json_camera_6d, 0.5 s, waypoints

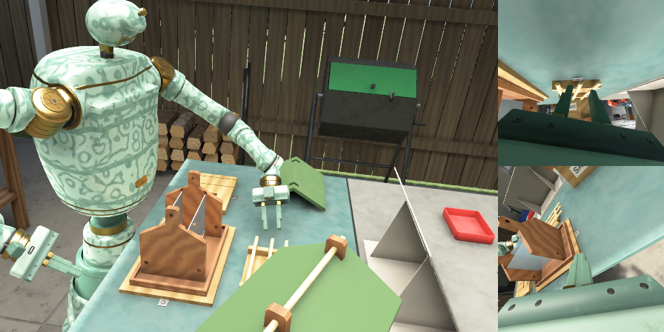R -394 241 943, 80 50 33, -30 81 -50, 0. L 71 183 1260, 2 91 -41, 97 -11 -21, 30. Base. Camera 1608, 6 -90 -43
{"right": {"position": [-0.394, 0.241, 0.943], "rotation": [0.512, -0.299, -0.805, -0.303, 0.814, -0.495], "gripper": 0.000}, "left": {"position": [0.071, 0.183, 1.260], "rotation": [0.236, 0.392, 0.889, 0.972, -0.112, -0.208], "gripper": 0.030}, "base": [0.000, 0.000, 0.000]}

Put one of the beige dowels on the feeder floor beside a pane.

{"right": {"position": [-0.394, 0.241, 0.943], "rotation": [0.511, -0.300, -0.805, -0.302, 0.814, -0.495], "gripper": 0.000}, "left": {"position": [0.070, 0.224, 1.240], "rotation": [0.233, 0.398, 0.887, 0.972, -0.115, -0.203], "gripper": 0.030}, "base": [0.000, 0.000, 0.000]}
